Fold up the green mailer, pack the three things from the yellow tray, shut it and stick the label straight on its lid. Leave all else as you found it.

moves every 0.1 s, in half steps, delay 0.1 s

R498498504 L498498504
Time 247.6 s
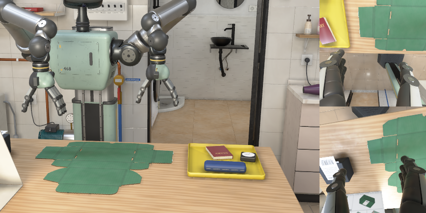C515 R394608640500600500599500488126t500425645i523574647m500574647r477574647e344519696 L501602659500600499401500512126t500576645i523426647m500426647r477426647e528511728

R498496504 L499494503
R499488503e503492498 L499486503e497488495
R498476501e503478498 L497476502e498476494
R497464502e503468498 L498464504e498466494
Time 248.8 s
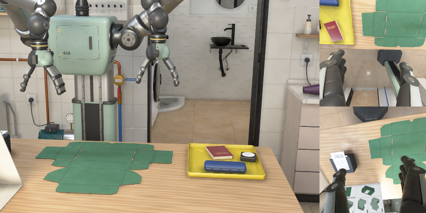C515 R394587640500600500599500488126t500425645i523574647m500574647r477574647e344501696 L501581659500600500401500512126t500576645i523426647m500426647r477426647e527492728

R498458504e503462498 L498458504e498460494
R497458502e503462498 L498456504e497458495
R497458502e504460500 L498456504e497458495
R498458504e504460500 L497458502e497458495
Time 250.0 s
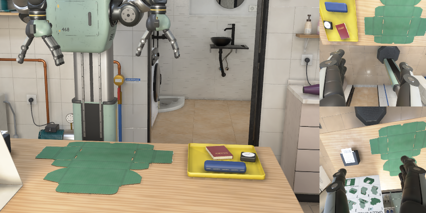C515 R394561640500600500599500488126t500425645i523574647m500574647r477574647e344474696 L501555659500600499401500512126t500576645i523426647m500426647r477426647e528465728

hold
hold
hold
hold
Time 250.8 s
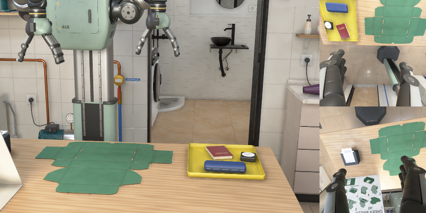C515 R394560639500600500599500488126t500425645i523574647m500574647r477574647e344471696 L501554659500600499401501512126t500576645i523426647m500426647r477426647e528462728

B509534506
B511543507
B513549508
B514553509
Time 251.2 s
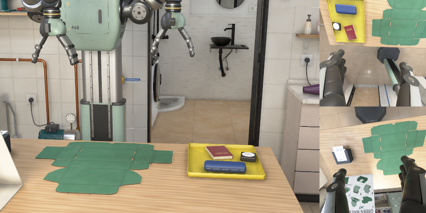C515 R412560633500600500600500490126t500425645i523574647m500574647r477574647e359471689 L518554654501600500401501510126t500576645i523426647m500426647r477426647e542462724

B514554509
B513551508
B512547508
B510540507
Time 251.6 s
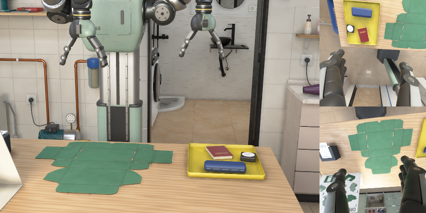C515 R439560624500600500600500493126t500425645i523574647m500574647r477574647e383471680 L545554648500600500400500508126t500576645i523426647m500426647r477426647e565462719

L493496504 B508531505
B505520503
hold
hold
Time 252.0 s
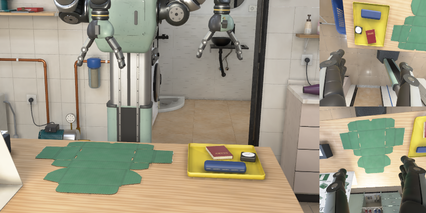C515 R453560620499600500600501494126t500425645i523574647m500574647r477574647e397471674 L558555646500600500400500506126t500576645i523426647m500426647r477426647e580462716

hold
hold
hold
hold
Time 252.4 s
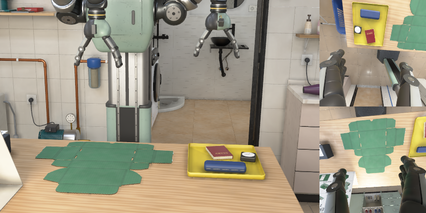C515 R450560621500600500600500494126t500425645i523574647m500574647r477574647e398471674 L555553647501600499400501506126t500576645i523426647m500426647r477426647e580462717

hold
hold
hold
hold
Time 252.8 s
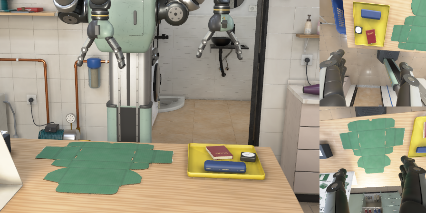C515 R452560620500600500600500494126t500425645i523574647m500574647r477574647e399471674 L558554646500600500400500506126t500576645i523426647m500426647r477426647e580463716

hold
Li500495498r500495498
Li500487494r500487494
L501500502i500481490r500481490
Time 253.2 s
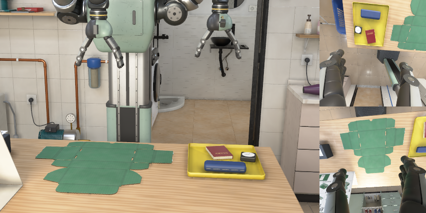C515 R451560621500600500600500494126t500425645i523574647m500574647r477574647e398471674 L557554646500600500400500506126t500576645i523424646m500426647r477424646e580462716

Li500484491r500484491
Li500487491r500487491
Li500489491r500489491
Li500491493r500491493
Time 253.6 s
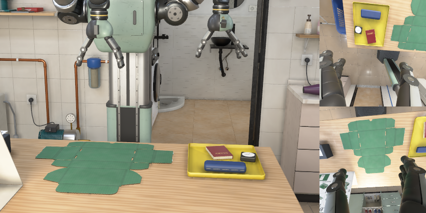C515 R451560621500600500600500494126t500425645i523574647m500574647r477574647e398471674 L557554646500600500400500506126t500576645i523405635m500426647r477405635e580463716

hold
hold
Ri500505498r500505498
Ri500514493r500514493
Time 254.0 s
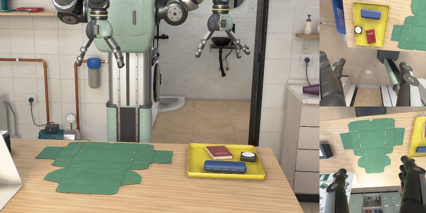C515 R452560621500600500600500494126t500425645i523574647m500574647r477574647e398471674 L557554646500600500400500506126t500576645i523397629m500426647r477397629e580462716

Ri500523487r500523487
hold
Ri500513491r500513491
Ri500509492r500509492
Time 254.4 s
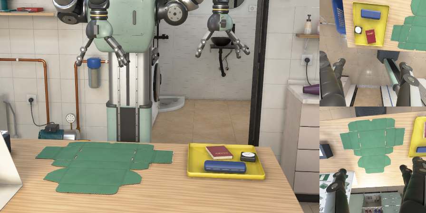C515 R451560621500600500600500494126t500425645i523595635m500574647r477595635e398471674 L557554646500600500400500506126t500576645i523397629m500426647r477397629e580462716

hold
hold
Ri500501499r500501499
Ri500501500r500501500 L499498503500498500500
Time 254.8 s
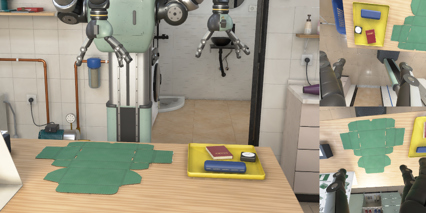C515 R451560621500600500600500494126t500424645i523602629m500574647r477602629e398471674 L557554646500600500400500506126t500576645i523397629m500426647r477397629e580462716

Ri500501500r500501500 L503498505498496501500
L510500505498492504500
L518500505496486505500
L524500504497482507500e515512512
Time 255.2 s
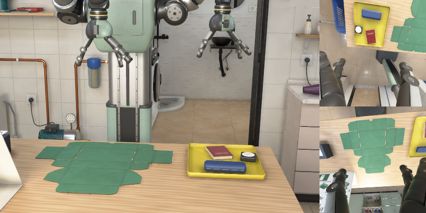C515 R451560621500600500600500494126t500424645i523603629m500574647r477603629e398471674 L559554646498600499400498501126t500576645i523397629m500426647r477397629e581464718

L528504506495478508500e517516515
L530508507496472509500e524522523
L533512507496468512500e528530525
L534516509495466515500e532538527
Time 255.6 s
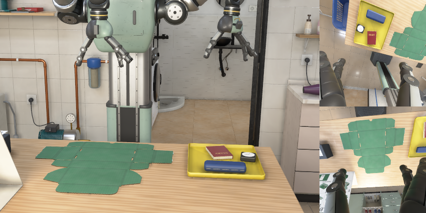C515 R451560621500600500600500494126t500424645i523603629m500574647r477603629e398471674 L566556647492600495402491483126t500576645i523397629m500426647r477397629e586468723

L534522512496464517500e534544528
L533530510499462517500
L527538509500462519500
L519546507501460523500
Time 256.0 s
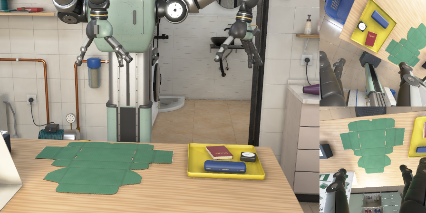C515 R452560621500600500600500494126t500424645i523603629m500574647r477603629e398471674 L573562648481598489413478457126t500576645i523397629m500426647r477397629e594478730

L509554504503460527500
L498560501507462526500e528576506
L486566497510464527500e525582498
L471572492511464529500e521594489
